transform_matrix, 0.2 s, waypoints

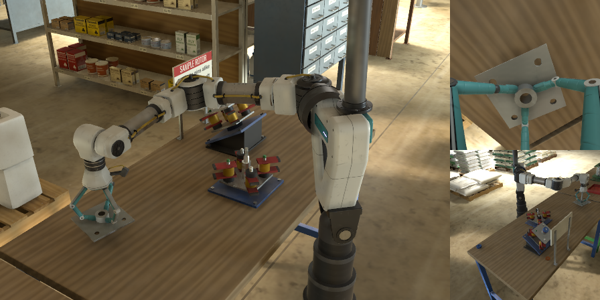R 682 -169 53, 1 0 -100, 32 95 0, 32, tips 0 -21 166, 20 12 168, -20 12 167. Base. Camera 444 1129 988, -9 -87 -48, -99 11 -1
matrix: -0.949 0.315 0.007 0.682 0.315 0.949 0.000 -0.169 -0.007 0.002 -1.000 0.053; gripper: 0.032; thumb: 0.000 -0.021 0.166; index: 0.020 0.012 0.168; middle: -0.020 0.012 0.167
base: 0.000 0.000 0.000

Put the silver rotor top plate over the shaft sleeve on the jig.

matrix: -0.999 0.048 0.001 0.593 0.048 0.999 0.006 -0.085 -0.001 0.006 -1.000 0.131; gripper: 0.018; thumb: 0.000 -0.003 0.155; index: -0.003 -0.002 0.152; middle: 0.003 -0.002 0.152
